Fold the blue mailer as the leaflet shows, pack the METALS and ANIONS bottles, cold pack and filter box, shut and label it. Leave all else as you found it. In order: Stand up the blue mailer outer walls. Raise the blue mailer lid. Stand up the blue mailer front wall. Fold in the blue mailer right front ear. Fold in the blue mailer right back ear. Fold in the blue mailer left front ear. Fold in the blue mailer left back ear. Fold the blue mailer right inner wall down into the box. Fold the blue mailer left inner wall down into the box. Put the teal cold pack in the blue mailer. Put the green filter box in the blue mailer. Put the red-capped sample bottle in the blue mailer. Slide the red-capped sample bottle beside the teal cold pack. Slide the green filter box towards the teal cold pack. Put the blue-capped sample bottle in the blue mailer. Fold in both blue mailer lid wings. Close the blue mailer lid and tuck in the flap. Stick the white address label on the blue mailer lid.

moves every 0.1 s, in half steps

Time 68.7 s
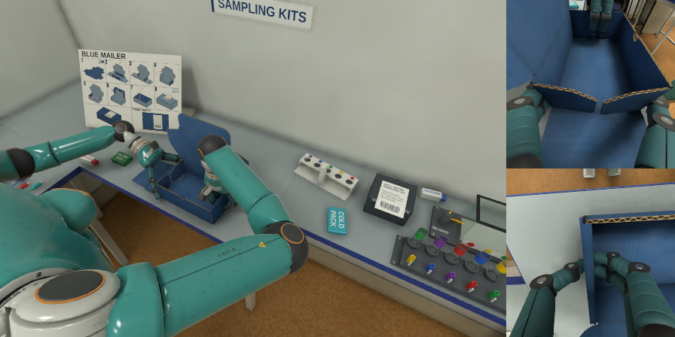C546 R474674376502600503413500549005t500488643i512510643m488510644e512618310 L433675403573553456448500414126t500587639i512434649m488437646e328641388

Rt500513495m500491497
Ri500493498m500490497
R499500502500500500500t500513494
Rt500514494i500492498m500489496
Ri500492497
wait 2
Lt500490505i500502501m500515502
Lt500499500i500501500m500501500
Lt500501499i500499500m500499500
Lt500502499i500498500m500498500
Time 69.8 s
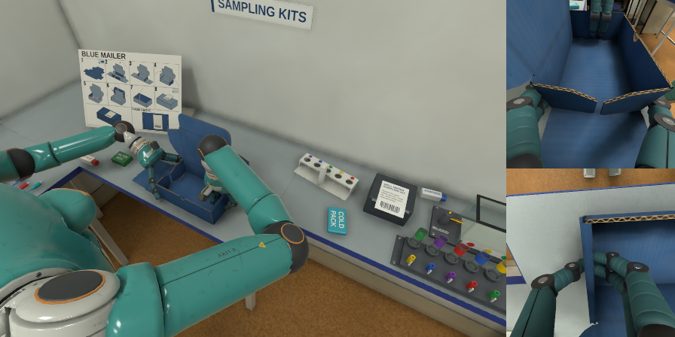C546 R475674376502600503413500549004t500489644i512510644m488510645e512618310 L433675403573553456448500414126t500588638i512433648m488436646e328642388

Lt500503498i500497499m500497500
Lt500503498i500493497m500490500
Lt500502498i500486493m500483496
Lt500499500i500486492m500487496
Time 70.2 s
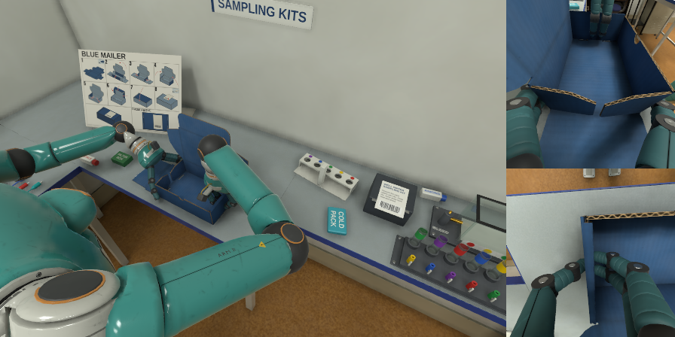C546 R474674376502600503413500549004t500489644i512510644m488510645e512618310 L433675403573553456449499414126t500592635i512424645m488424645e328642388

Lt500495503i500493497
Rt500514494i500490496m500488495 Lt500493505i500499500
Lt500494504i500501501
Lt500495503
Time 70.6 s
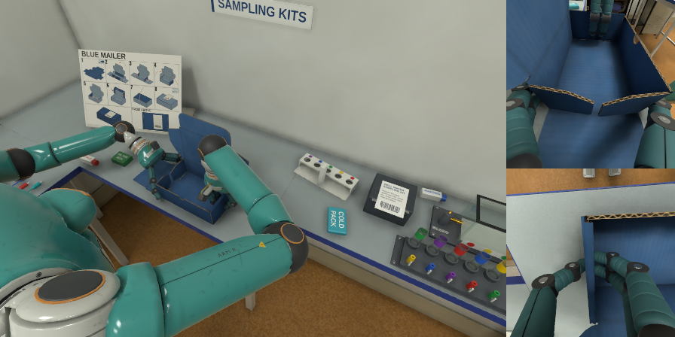C546 R475674376502600503413500549004t500489644i512510644m488510645e512618310 L433675403573553456449499414126t500587638i512417642m488418642e328642388

L497500501t500496502
L491500504t500497502
L480496507t500497502
L465492513500502500500t500500501
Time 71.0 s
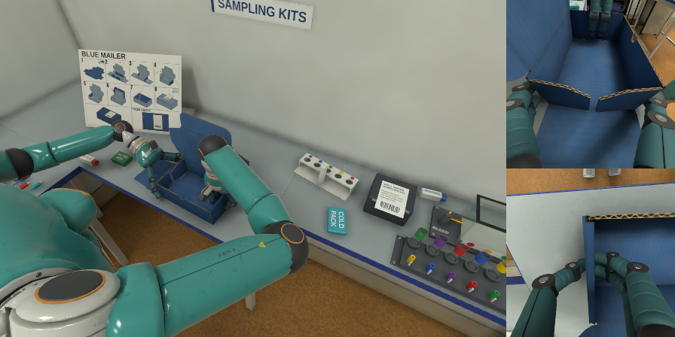C546 R475674376502600503413500549004t500489644i512510644m488510645e512618310 L431674404573553456449499414126t500582641i512417642m488417642e327641388

L451482514t500501500
L441466511t500501499
L437450498496502498500
L443440475493502496500
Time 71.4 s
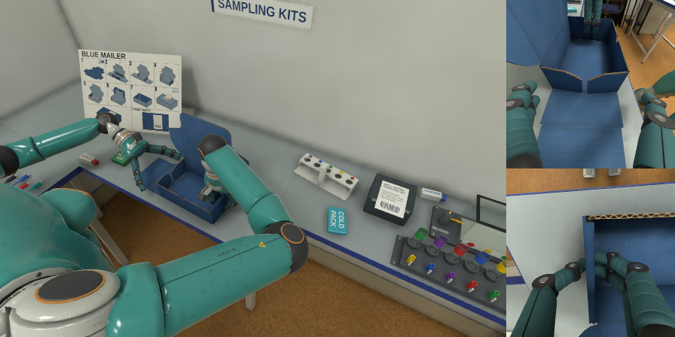C546 R475674376502600503413500549004t500489644i512510644m488510645e512618310 L419667405572552455448499415126t500583641i512417642m488417642e317637387

L453440453490502492500
L462440436487500491500
L480448425483500489500
L506460423482500488500
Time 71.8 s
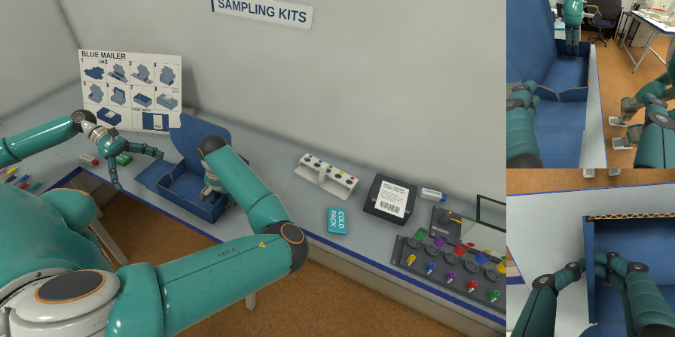C546 R474674376502600503413500549004t500489644i512510644m488510645e512618310 L411654392575543450447494415126t500583641i512417642m488417642e304636381

L533470427480500487500
R500500500 L557478429480498487500e521530486
L569486428479498488500
L572488430479498488500
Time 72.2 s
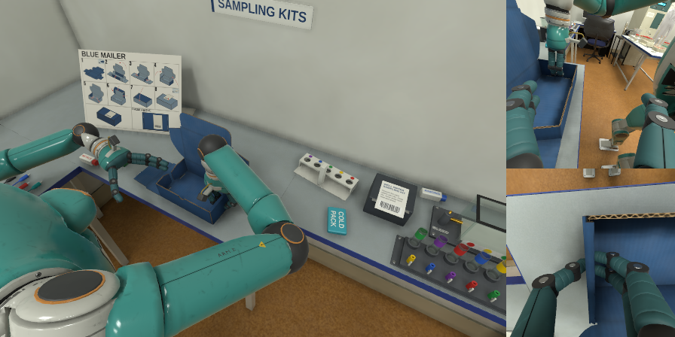C546 R475674376502600503413500549004t500489644i512510644m488510645e512618310 L421649376579528446447486416126t500583641i512417642m488417642e307642377

L575492434480498487500
L578496438483496486500
L581502444487496486500
L585510449489496487500
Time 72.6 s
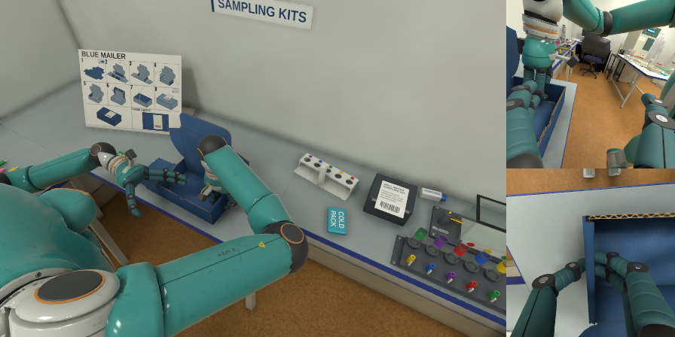C546 R474674376502600503413500549004t500489644i512510644m488510645e512618310 L436647363582514444447480417126t500583641i512417642m488417642e320653372

L584516450491496488500
Ri500489495 L577518455494498490500
L563520464497498494500
L547524473499498497500
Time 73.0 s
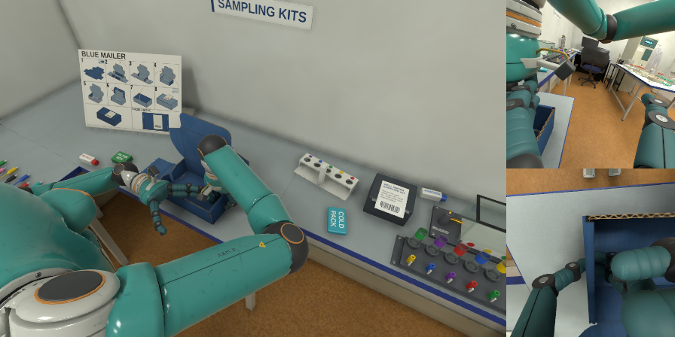C546 R474674376502600503413500549004t500489644i512510644m488510645e512618310 L454650353584504445447480418126t500583641i512417642m488417642e335660366

R500502500 L530526482
R500504500 L515526493
R500508500 L504528497
R500512500 L500528500
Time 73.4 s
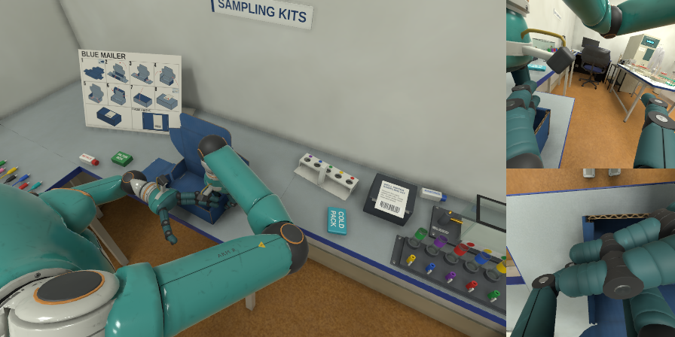C546 R474674376502600503413500549004t500489644i512510644m488510645e512618310 L460655350584503446447481417126t500583641i512417642m488418642e339662363

R500516500 L500534500
R500518500 L500534500
L498532499
L497530501
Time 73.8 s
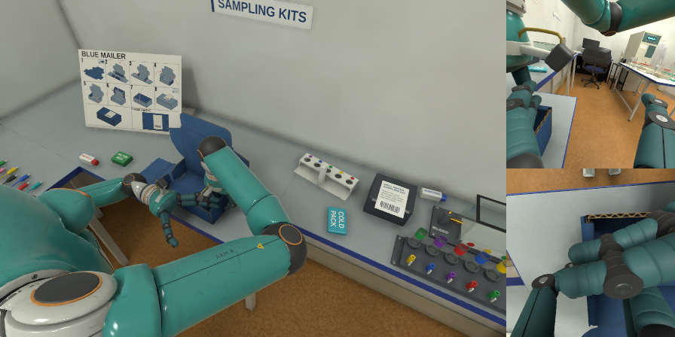C546 R474675376502600503413500549003t500489644i512510644m488510645e512618310 L460657350585502447448487416126t500583641i512417642m488419643e339662361

L499528502m500497499
Lm500497498
hold
Rt500517492i500487494m500486494 L499522502t500493505i500509505m500506504
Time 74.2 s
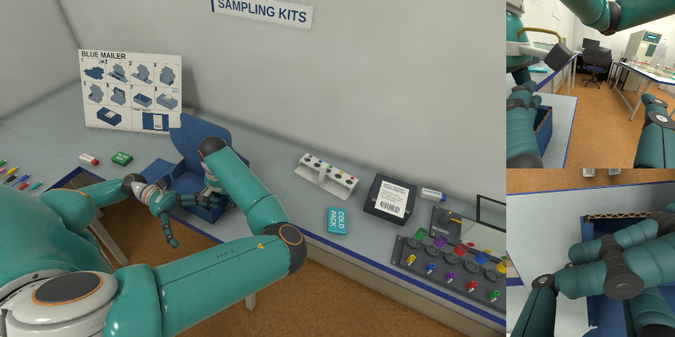C546 R474675376502600503413500549003t500489644i512510644m488509645e512619310 L460657350585502447447488416126t500583641i512417642m488420642e339663361

Rt500518491i500486493 L496510503t500488505i500513505m500509504
Rm500485493 L488494505487504511500t500487504i500513504m500510504
Rm500485494 L475476512488506509500t500490501i500511501m500512502
R498510499t500518492 L456462526492506510500t500497500i500512500m500509502
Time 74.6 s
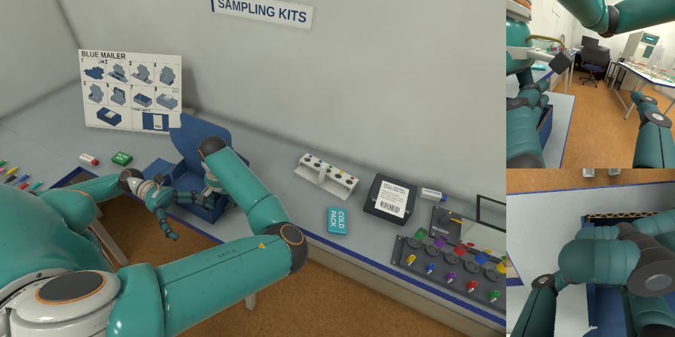C546 R474675376502600503413500549003t500489644i512510643m488509645e512619310 L457655351584504445447483417122t500569646i512432647m488429646e336661364

R498508499500502500500 L434460541500506512500i500511500m500512501
R498506499500504500500 L423466549507504517500t500497500i500512500m500512500e434450555
R496506498 L420474550511504522500t500491500i500512500m500512500e433440557
R495506497499500502500 L422482555514504521500t500490500i500512500m500511500e435438549
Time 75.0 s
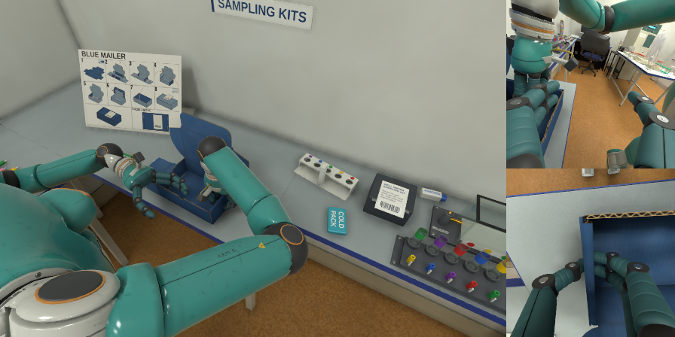C546 R474675376502600503414500551003t500489644i512510644m488509645e512619310 L439648362580520443447480418099t500563646i512449647m488444647e323651375

R491506495500498504500 L426492564517500519500t500490500i500512500m500512500
R491506495502496505500 L430502569519494515500t500492500i500512500m500512500
R493506496 L433508573517492514500t500492500i500512500m500512500
R495506497501498503500 L434510575518492512500t500491500i500512500m500512500
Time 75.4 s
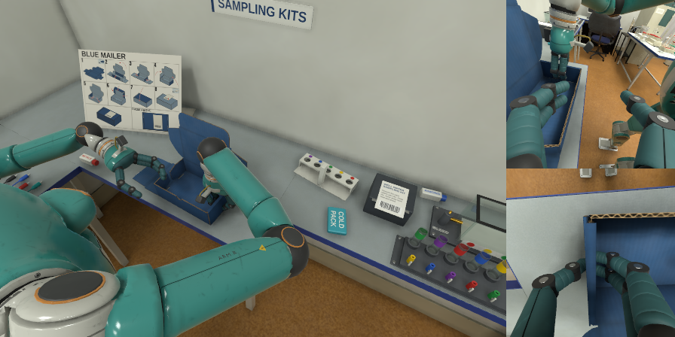C546 R473675375500600505413497549003t500489644i512510644m488509645e512619309 L424648378579537451452486413074t500552646i512463647m488459647e309640381

L434510575518490512500t500490500i500512500m500512500
L433514573518490512500t500490500i500510500m500512500
L432518570517488511500t500490500i500505500m500511500
R497506496500500504500 L429524566513488509500t500489500i500504500m500505500
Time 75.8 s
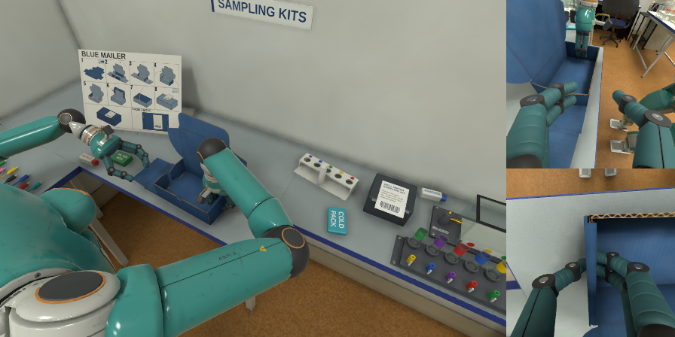C546 R473675375499600505413496549003t500489644i512510644m488509645e512619309 L409652394579549463461495408050t500540646i512473647m488472647e298631380

R500506496504500509500 L427532558510486508500t500488500i500502500m500504500
R505508496510498519500 L427536554508484507500t500488500
R508508493517498532500 L426540551508484507500t500495499i500505499m500506499
R512508491522500539500t500517492i500484492m500484492 L436544547506486506500t500497500i500501500m500501500
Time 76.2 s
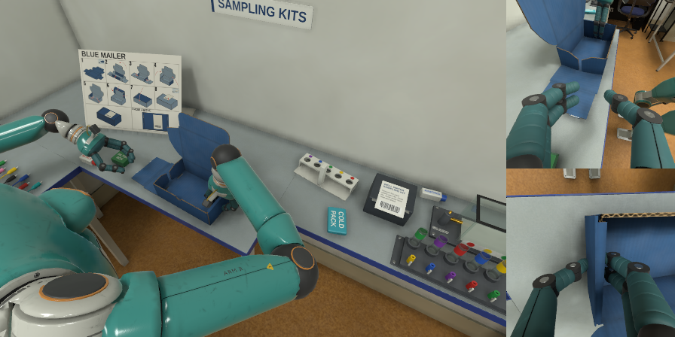C546 R473675375481597515415476547003t500490644i512511644m488510646e515621301 L393660406580554476472499404035t500529646i512477646m488476646e289627374

R512508491522500539500 L455552537505490503500t500497500i500499500
R511506492517500532500 L474554527
R505506496510500519500 L490552518
R503506499504500509500 L505540507
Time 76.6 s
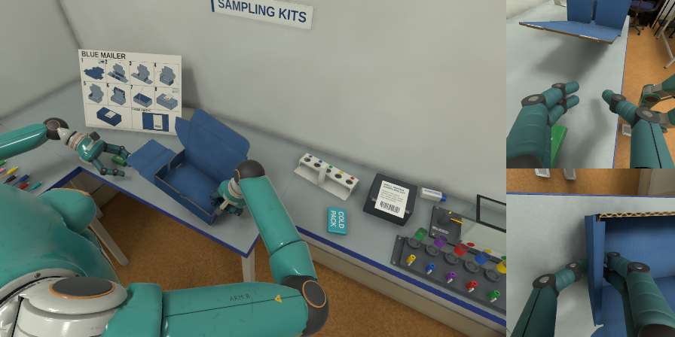C546 R475675374463589525422455544003t500490644i512511644m488511646e518625288 L388671412581555479475501403033t500526646i512475647m488476647e288631371

L523524496
R501504498 L539510487
L552504480
R498504499498500499500 L552502480
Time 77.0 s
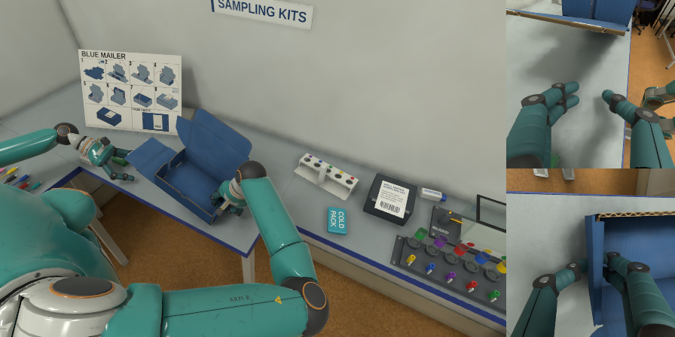C546 R475675374462589525422455544003t500490644i512511644m488511646e518625287 L397673409581555479475501403033t500526646i512475647m488476647e292634372

R498504499497500496500t500515493i500483491m500482491 L539502483
R495504502492500489500 L524502490500498500500
R492504502486500476500 L509502496e502496505
R489502503483500473500
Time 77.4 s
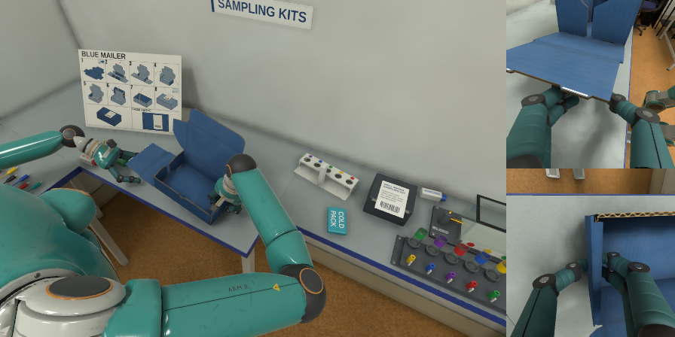C546 R474675374474595519417468546003t500490644i512511644m488510646e518623292 L402673407581555480476501403033t500526646i512475647m488476647e295635374

R492504502486500476500
R495504502489500483500
hold
L500500500
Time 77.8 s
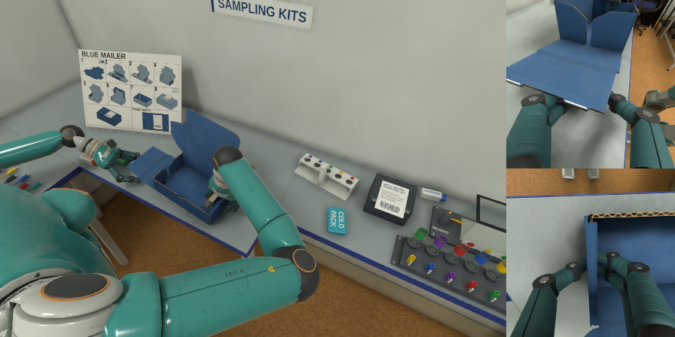C546 R473675374484598513415479548003t500489644i512510644m488510645e516621300 L402673407581555480476501403033t500526646i512475647m488476647e295635374

hold
hold
R496502500497500494500t500509496i500491496m500491496 L498500499
R492500502493500485500t500501500i500499500m500499500 L497500496
R485496507489500474500t500499500i500501500m500501500 L495500493498498499500
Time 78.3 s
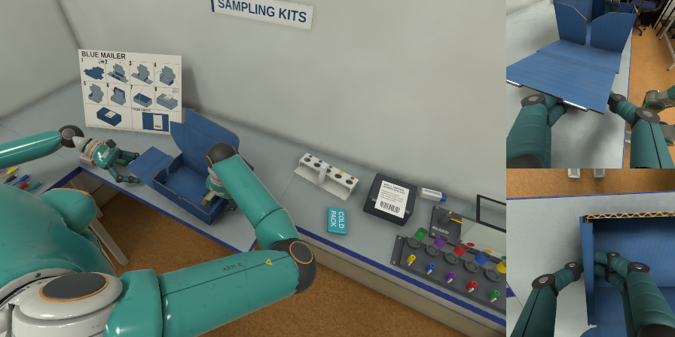C546 R473675375492599510413488549006t500488645i512511644m488510646e515621303 L401673406581555480476501403033t500526646i512475647m488476647e294635374

R479496509488500468500t500498500i500503500m500503500 L494502490499498497500
R477500513489500474500t500498499i500504500m500504500 L494500490499498497500
R478508511493500485500t500493499i500508501m500508500 L494500490499498497500
R485514507496500491500t500482500i500517502m500517501 L492500489501498498500
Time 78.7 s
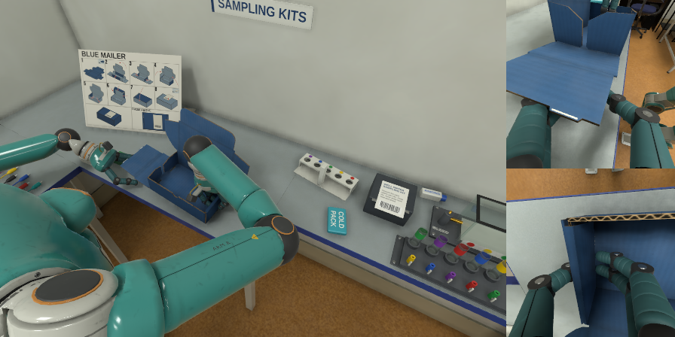C546 R468676377509600503413506549018t500482644i512517645m488517646e508619314 L400673404582553481477500403033t500526646i512475647m488476647e292635371

R491518504t500472500i500524502m500522501 L493498487501498498500
R496516503t500481501m500518501 L498490487500496500500
R496516500t500492500i500521502m500517501 L503480490499494502500
R496516500i500521502m500516501 L509466487501492503500i500501500
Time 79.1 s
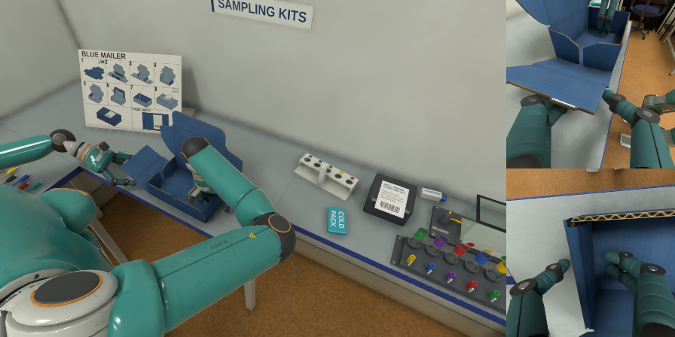C546 R468677377510599503413507549052t500461645i512528644m488531645e507619316 L400670401583554484481500402034t500526646i512474647m488476647e289633369

Ri500522502m500516501 L515456485504492505500
Ri500521502m500514501 L520452484510498510500
Ri500518502 L523456483517506514500i500502500
Ri500515502 L522466489524516518500
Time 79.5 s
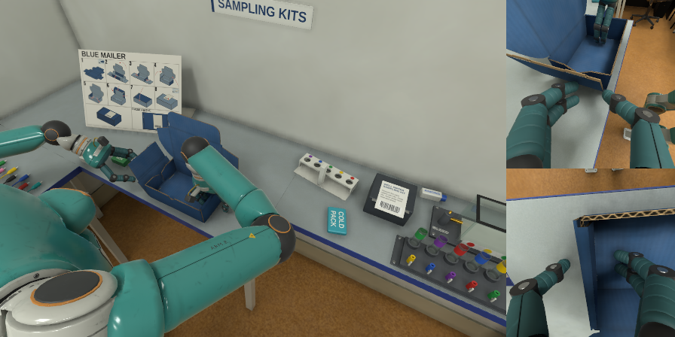C546 R467677377508600503413506549065t500461645i512542645m488545646e507620316 L403661398577563490480509402033t500526646i512475647m488476647e288626375

Ri500512503m500503501 L515476497531526519500
Ri500509503m500500501 L508486507534534517500
Ri500506503m500495500 L502494513534542517500
Ri500503503m500492500 L500496516534546517500
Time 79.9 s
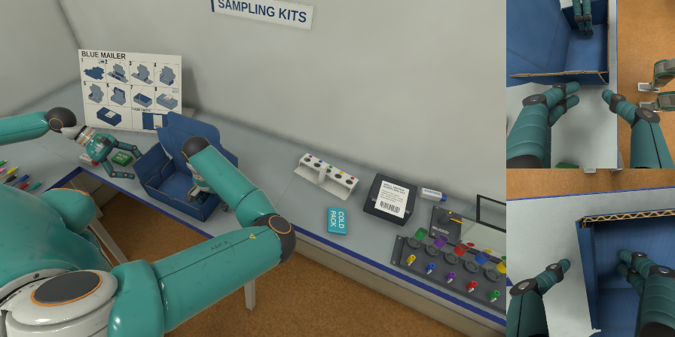C546 R467676378507600504413505549067t500461645i512548646m488544647e507620315 L404659399565575488452529417033t500526646i512476647m488476647e294620384

Ri500500502 L501496519535546515500
Ri500498502m500496500 L502494517535546515500
Ri500496502 L504494518535546515500i500499500
Ri500495502 L506492519533546514500
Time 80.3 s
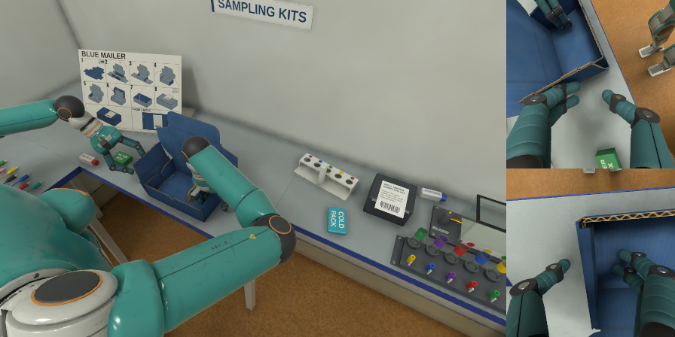C546 R467676378507600504413504549065t500461645i512547647m488539647e507620315 L404658402554583488427540445032t500526646i512477647m488476647e300616391

Ri500493502m500499500 L507492517533546516500i500498500
Ri500492502 L512490516532548517500
Ri500491501 L516490513529550518500i500498500
Ri500490501 L517490514527550517500
